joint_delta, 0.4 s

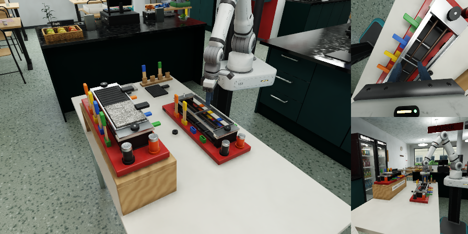R joints 48 25 126 1 29 78, 341 -309 162, 1 0 -100, 80 -60 0, 43. Torso joints 611. Base. Camera 1233 -729 719, -80 22 -56, 27 96 0

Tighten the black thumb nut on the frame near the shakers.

R475515474499511456497 B500500500
